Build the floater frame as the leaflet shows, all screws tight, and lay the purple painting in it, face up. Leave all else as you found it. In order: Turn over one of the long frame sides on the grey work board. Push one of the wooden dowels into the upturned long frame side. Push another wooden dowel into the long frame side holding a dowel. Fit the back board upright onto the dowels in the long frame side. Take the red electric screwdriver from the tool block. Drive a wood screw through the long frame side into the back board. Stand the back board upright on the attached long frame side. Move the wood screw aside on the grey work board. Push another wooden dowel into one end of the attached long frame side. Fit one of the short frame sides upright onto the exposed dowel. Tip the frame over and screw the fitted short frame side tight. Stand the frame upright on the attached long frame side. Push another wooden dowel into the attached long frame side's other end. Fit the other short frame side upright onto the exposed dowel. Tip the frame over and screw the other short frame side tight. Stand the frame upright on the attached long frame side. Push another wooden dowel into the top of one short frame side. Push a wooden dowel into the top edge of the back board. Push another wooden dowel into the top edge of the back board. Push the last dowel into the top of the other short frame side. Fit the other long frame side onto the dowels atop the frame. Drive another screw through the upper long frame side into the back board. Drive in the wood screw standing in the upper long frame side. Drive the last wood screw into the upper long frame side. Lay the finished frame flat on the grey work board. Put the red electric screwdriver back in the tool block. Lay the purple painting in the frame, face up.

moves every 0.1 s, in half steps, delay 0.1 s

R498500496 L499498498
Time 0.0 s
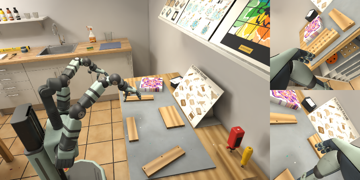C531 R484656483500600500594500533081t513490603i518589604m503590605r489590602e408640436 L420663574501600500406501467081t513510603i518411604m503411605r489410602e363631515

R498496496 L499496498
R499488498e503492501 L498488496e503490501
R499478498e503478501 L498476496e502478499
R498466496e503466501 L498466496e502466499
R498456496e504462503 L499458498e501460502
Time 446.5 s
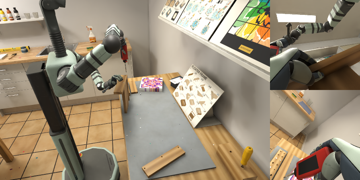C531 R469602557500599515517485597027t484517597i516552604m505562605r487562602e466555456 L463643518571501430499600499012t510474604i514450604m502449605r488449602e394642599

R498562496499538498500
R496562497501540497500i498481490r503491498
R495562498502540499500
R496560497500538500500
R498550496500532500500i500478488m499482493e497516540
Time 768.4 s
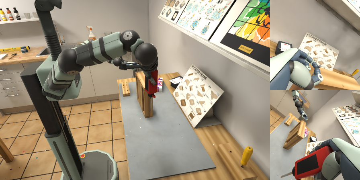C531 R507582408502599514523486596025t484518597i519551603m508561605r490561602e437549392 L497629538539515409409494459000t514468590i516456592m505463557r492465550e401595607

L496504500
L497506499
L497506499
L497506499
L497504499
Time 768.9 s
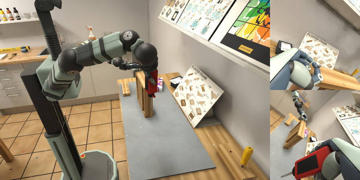C531 R507582408502599514523486596025t484518597i519551603m508561605r490561602e437549392 L497630538539515409409494459000t514468590i516456592m505463557r492465550e401596607

L497504499
hold
hold
hold
hold
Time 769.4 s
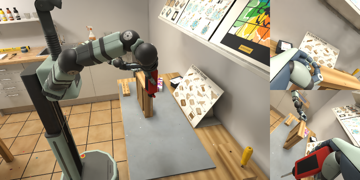C531 R507582408502599514523486596025t484518597i519551603m508561605r490561602e437549392 L497631538539515409409494459000t514468590i516456592m505463557r492465550e402596607

Rt525546480i498479489m497486496r502491498 L496498500
hold
L496498500
Ri500480490m498486495r502490497
hold
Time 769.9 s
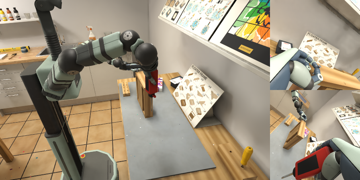C531 R507582408502599514523486596026t483518596i517551603m507561605r489561602e437549392 L497631538539515409409494459000t514468590i516456592m505463557r492465550e402596607

hold
L497500499
L497504499
L498506501
L498506501
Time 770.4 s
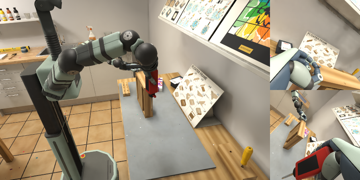C531 R507582408502599514523486596026t483518596i516552603m507560605r489561602e437549392 L497632538539515409409494459000t514468590i516456592m505463557r492465550e402596607

L498504501
hold
hold
hold
Lt500499500i500502499
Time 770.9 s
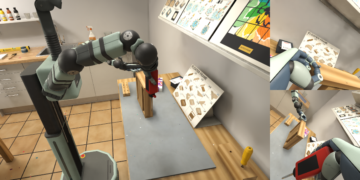C531 R507582408502599514523486596026t483518596i516552603m507560605r489561602e437549392 L497633538539515409409494460000t514468590i516456592m505463557r492465550e402596606

Lt500501500i500501500
Li500499500
Lt500501500
Lt500501500i500498500
Lt500504500i499494500m500500502r500501502
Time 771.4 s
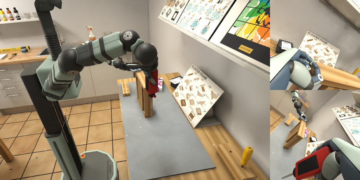C531 R507582408502599514523486596026t483518596i516552603m507560605r489561602e437549392 L497633538539515409409494459000t514469590i516455592m505463557r492465550e402596606

Lt500508500i499491500m500499503r500501503
Lt500508501i499491500r500501504
Li499494500m500500502
Lt500502500m500501503r500500502
hold
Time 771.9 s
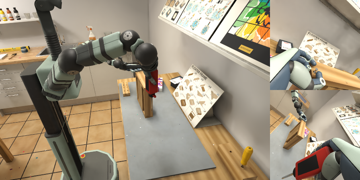C531 R507582408502599514523486596026t483518596i516552603m507560605r489561602e437549392 L497633538539515409409494459011t514478591i514445592m505463560r492466555e402596606

hold
L496496500
L496494500
L497494499
hold
hold
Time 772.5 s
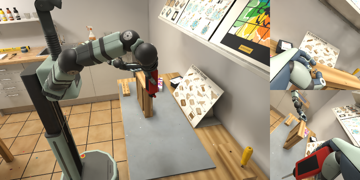C531 R507582408502599514523486596026t483518596i516552603m507560605r489561602e437549392 L497632538539515409409494459011t514477590i514444592m505464562r492466555e402596606

hold
L496492502
L495484503
L490476515
L484474529
L476476545
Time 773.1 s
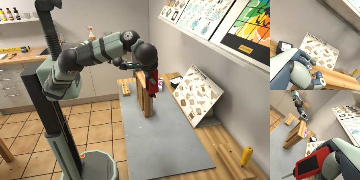C531 R507582408502599514523486596026t483518596i516552603m507560605r489561602e437549392 L496629540539515409409494459011t514477590i514444592m505464562r492466555e400596607

L472480554
L475484550
L481488540
L489492522
hold
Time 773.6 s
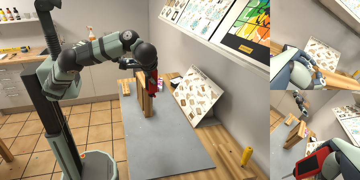C531 R507582408502599514523486596026t483518596i516552603m507560605r489561602e437549392 L491625552539515409409494459011t514477590i514444592m505464562r492466555e386597609

hold
Rt526546481i501479490m498486495r502491498
B500500501
B500503510
B500508527
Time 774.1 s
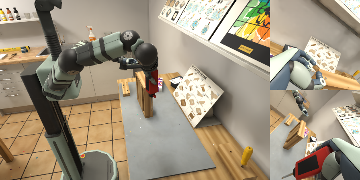C531 R507582408502599514523486596025t483518596i517551603m507560605r489561602e437550392 L491624552539515409409494459011t514477590i514444592m505464562r492466555e385597609

B501514545
B501517558
B501519563
B500518562
B500516553
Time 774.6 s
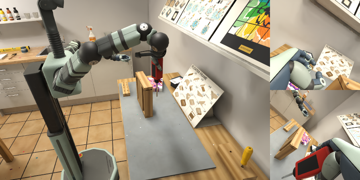C531 R518582443499599514505486599025t483518596i517551603m507561605r489561602e450549411 L475625581555515418418493443011t514477590i514444592m505464562r492466555e364597617

B500511538
B501505519
L501496490500500500500
hold
hold
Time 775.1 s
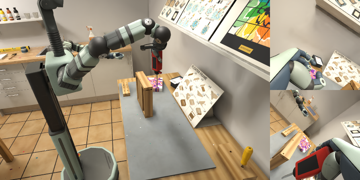C531 R520582460498599514496486599025t483518596i517551603m507560605r489561602e457550426 L464624594563515424423494436011t514477590i514444592m505464562r492466555e347597620

hold
L493500504
hold
hold
hold
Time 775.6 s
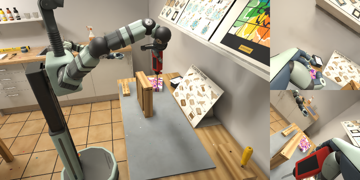C531 R520582460498599514496486599025t483518596i517551603m507560605r489561602e457549425 L464625594563515424423493436011t514477590i514444592m505464562r492466555e348597620

hold
hold
R466496496 L490484515
R433496493 L482470530
R403496489 L474454541
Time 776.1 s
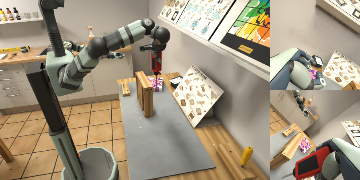C531 R517583460498599514496486599025t483518596i517551603m507560605r489561602e455549423 L464623596563515424424493436011t514477590i514444592m505464562r492466555e347597620

R389500492500498500500 L473448546
R396512518500496500500 L476446552
R412524547 L478450553
R439534576 L484458547
R460538594501498502500 L488470536
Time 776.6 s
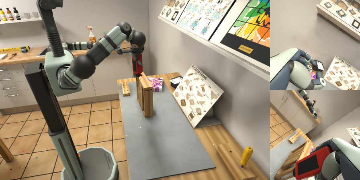C531 R492586465499599514494486599025t483518596i517551603m507560605r489561602e445559400 L458610609563515424424494436011t514477590i514444592m505464562r492466555e339599617

R469542603 L491482521
R470542600500498500500
R469542598
R468542601
R471542602503498501500
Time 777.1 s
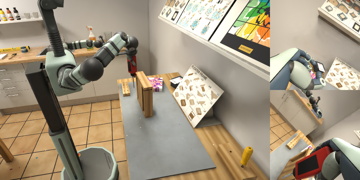C531 R484598491498599513493487599025t483518596i517551603m507560605r489561602e451563402 L457607613563515424423493436011t514477590i514444592m505464562r492466555e338599617

R472544604e545494562
R472546604e547496570
R473544601500498500500
R473544601
R471544602502498499500
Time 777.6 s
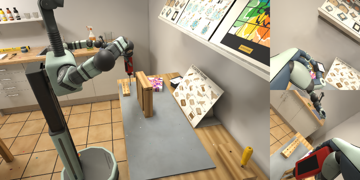C531 R477609518498599513492487599025t483518596i517551603m507560605r489561602e461561417 L457607613563515424424493436011t514477590i514444592m505464562r492466555e338599617

R471544602
R471544602502498499500
R472544599
R473544601500498500500e519522608
R473544601e514528611
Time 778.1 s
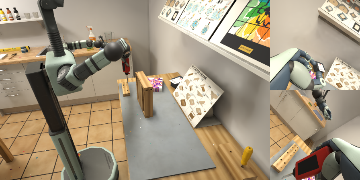C531 R471621544498599514490486599025t483518596i517551603m507560605r489561602e469560442 L457607613563515424424493436011t514477590i514444592m505464562r492466555e337599617

R471546602
R470544600502498499500
R469544598
R471544598502498499500
R473544597
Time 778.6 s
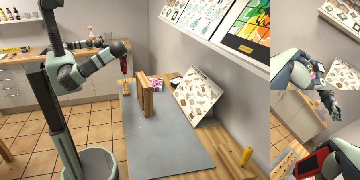C531 R464633571497599513489486598025t483518596i517551603m507561605r489561602e469567469 L457607613563515424424493436011t514477590i514444592m505464562r492466555e337599617

R476536581502498499500
R482526560
R489512531
hold
hold
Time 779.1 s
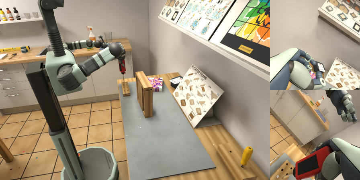C531 R460640587497599514488486598025t483518596i517551603m507561605r489561602e464574488 L457607613563514424424493436011t514477590i514444592m505464562r492466555e337599617

hold
hold
hold
R499498498
R502498495
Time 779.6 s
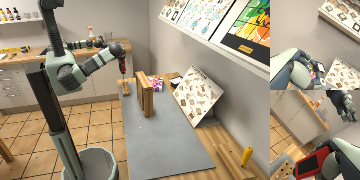C531 R460640587497599514488486598025t483518596i517551603m507560605r489561602e464574488 L457607613563514424423493436011t514477590i514444592m505464562r492466555e337599617

R502498492
Rt525546482i500479489m498485494r501491497
hold
hold
R488502499501500502500
R478504501
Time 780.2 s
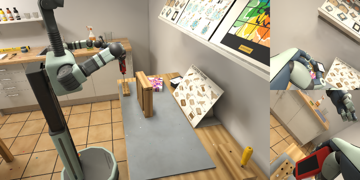C531 R460641587497599514488486598025t483518596i517551603m506560605r488560602e464574488 L457607613563515423423493436011t514477590i514444592m505464562r492466555e337599617

R481502499
hold
hold
hold
hold
hold
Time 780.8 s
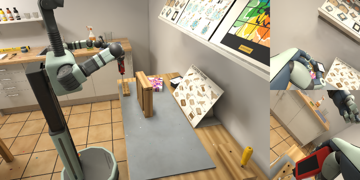C531 R458642587496599514488485598025t483518596i517551603m506560605r488560602e464575489 L457607613563514424424493436011t514477590i514444592m505464562r492466555e337599617

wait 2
R500506496
R499514494
R497516495
R498510496
R498504496501500502500
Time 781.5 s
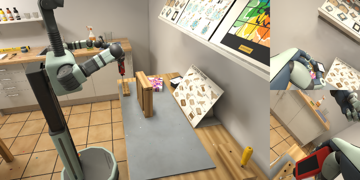C531 R458644587497599514488485598025t483518596i517551603m506560605r488560602e464576489 L457607613563514424423493436011t514477590i514444592m505464562r492466555e337599617

hold
hold
R498496496
R498500496
R498506496
R498508496
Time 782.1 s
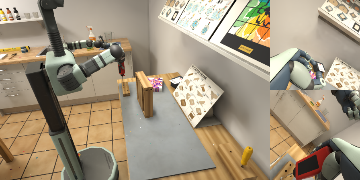C531 R458646587496599515488485598025t483518596i517551603m506560605r488560602e464577489 L457607613563514424423493436011t514477590i514444592m505464562r492466555e337599617

R498506496
R498508496
hold
R500508496
hold
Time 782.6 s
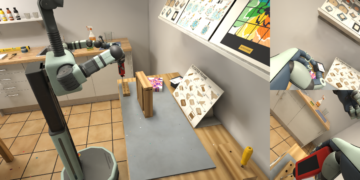C531 R457647587496599515488485598025t482518596i517551603m506560605r488560602e464578489 L457607612563514424423494436011t514477590i514444592m505464562r492466555e337599617

hold
R499510494
R499510494
hold
hold
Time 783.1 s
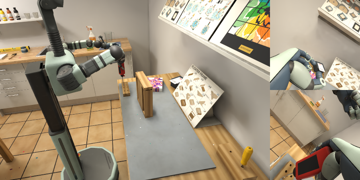C531 R457647588496599516488484598025t483518596i517551603m506560605r488560602e464578489 L457607613563514424423493436011t514477590i514444592m505464562r492466555e338599617

R501508493
hold
hold
hold
R499506494
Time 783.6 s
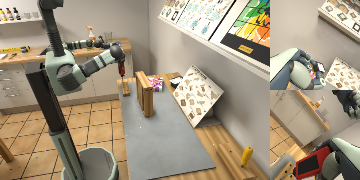C531 R457647588495599516488484598025t483518596i517551603m506561605r488560602e465578489 L457607613563514424424493436011t514477590i514444592m505464562r492466555e338599617

R499502494
R499490494
R500476496
R498460496
R497450495
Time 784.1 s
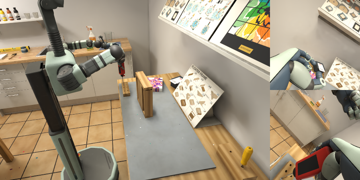C531 R458645587495599515488485598025t483518596i517551603m506560605r488560602e464577489 L457607613563514424423493436011t514477590i514444592m505464562r492466555e338599617

R497454495
R498464496
R499480498
hold
hold
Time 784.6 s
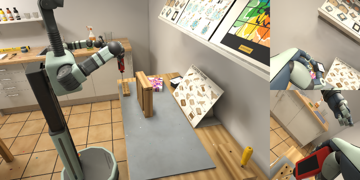C531 R458636587496599515488485598025t483518596i517551603m506560605r488560602e463572488 L457607613563514424423493436011t514477590i514444592m505464562r492466555e337599617

hold
R497504495
R496514493
R496522493
R497526495501500497500
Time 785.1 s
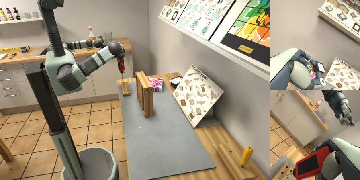C531 R457638587496599515488485598025t483518596i517551603m506560605r488560602e463572488 L457607613563514424423493436011t514477590i514444592m505464562r492466555e337599617

R497522495
R497516495
R498510496
R498506496
hold
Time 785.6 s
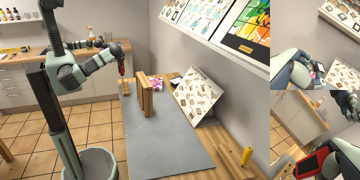C531 R457644587496599515488485598025t483518596i517551603m506560605r488560602e464575488 L457607613563514424423493436011t514477590i514444592m505464562r492466555e337599617

hold
hold
R500498496
R500500496
R500502496503500501500t526546483i499479489m497484494r502492498
R498502496
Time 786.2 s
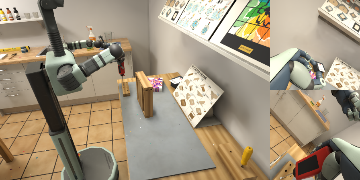C531 R457645587496599515488485598025t483518596i517551603m506560605r488560602e464576489 L457607613563514424423493436011t514477590i514444592m505464562r492466555e337599617

hold
Ri497482491
hold
Rt525546482i496485493
Ri494491496
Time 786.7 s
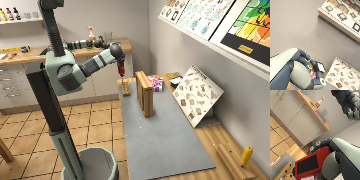C531 R457646587496599516488484598024t484518597i524547602m505561605r488560602e465577488 L457607613563514424423493436011t514477590i514444592m505464562r492466555e337599617

R500500496
R500504496i495485492
R498508496
R498508496t524546482i497482491
R498510496i499478489
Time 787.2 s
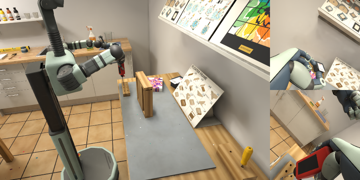C531 R457647587496599516488483598026t483518597i517552603m504562605r487561602e465577488 L457607613563514424423493436011t514477590i514444592m505464562r492466555e337599617

hold
hold
Ri498481490
hold
hold
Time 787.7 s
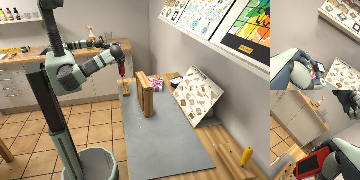C531 R458647587497599517488483598025t483518596i519550603m504562605r487561602e465578489 L457607613563515424423493436011t514477590i514444592m505464562r492466555e338599617

hold
hold
hold
R497508495
hold
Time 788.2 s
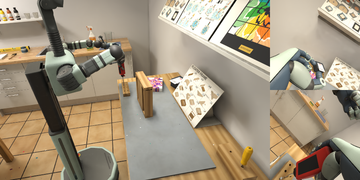C531 R458647587497599517488483598026t483518596i518550603m504561605r487561602e465578489 L457607613563515424423493436011t514477590i514444592m505464562r492466555e338599617

hold
hold
R495500496
R495488496
R495478496
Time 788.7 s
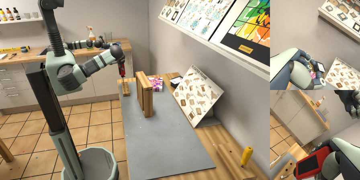C531 R458648587497599516488484598026t483518596i518550603m504561605r487561602e464578489 L457607613563514424423493436011t514477590i514444592m505464562r492466555e337599617

R497468495
R498458496
R500452496
R501456497
R498466496
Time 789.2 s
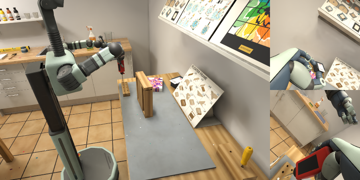C531 R457639587496599516488484598026t483518597i518550603m504561605r487561602e464573488 L457607613563514424424493436011t514477590i514444592m505464562r492466555e337599617

R498480496
hold
Rt524546483i498480489m500483494
hold
hold
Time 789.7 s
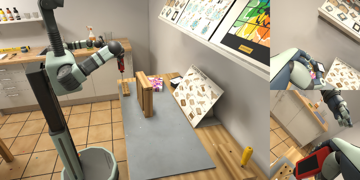C531 R457636587496599516488484598025t483518597i520550603m505561605r488561602e463571487 L457607613563514424423493436011t514477590i514444592m505464562r492466555e337599617

R498504496i496482491
R496514497498500501500
R496524497
R496528497497500499500i495484492
R496524497
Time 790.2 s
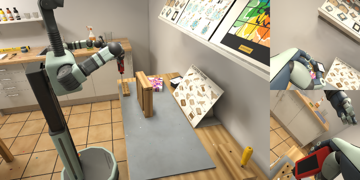C531 R457640587495599515488485598024t483519597i522549603m507561605r488561602e463572488 L457607613563514424423493436011t514477590i514444592m505464562r492466555e337599617

R496518497
R496512497
R498506496
hold
hold
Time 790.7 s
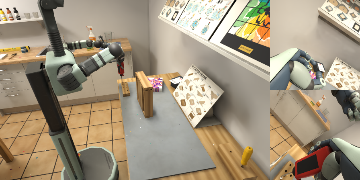C531 R457645587496599514488486598024t484519597i523549603m507561605r488561602e463575489 L457607613563514424423493436011t514477590i514444592m505464562r492466555e337599617

hold
R499496494501500497500
hold
R500496496501500497500t524545482i494483491r502492498
hold
R498496496i495481490
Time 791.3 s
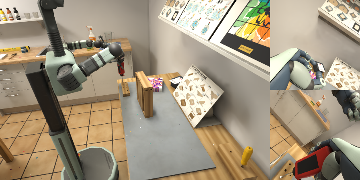C531 R457645587497599514488485598025t483518597i519551603m506561605r488561602e463575489 L457607613563514424423493436011t514477590i514444592m505464562r492466555e337599617

Ri500478488m498484494
hold
hold
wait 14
R498498496501500502500
R498498496500500504500
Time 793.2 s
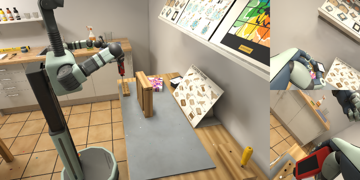C531 R457645587497599514488485598025t483518596i519550603m506561605r488561602e463575489 L457607613563514424423493436011t514477590i514444592m505464562r492466555e337599617

R501498497
hold
hold
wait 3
R498498496
R495502496
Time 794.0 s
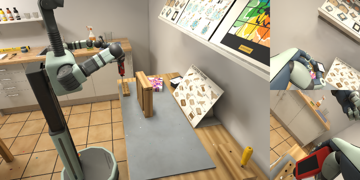C531 R457645587495599514488485598025t483518596i519550603m506561605r488561602e464576489 L457607613563514424423493436011t514477590i514444592m505464562r492466555e337599617

R495506496
R498508496
R498508496
R498508496
R497510495
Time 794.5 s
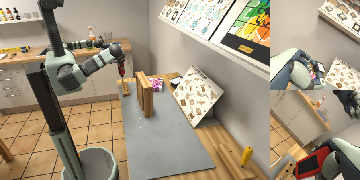C531 R457647587495599515488485598025t483518596i519550603m506561605r488561602e464576489 L457607613563514424423493436011t514477590i514444592m505464562r492466555e337599617

hold
hold
hold
hold
hold
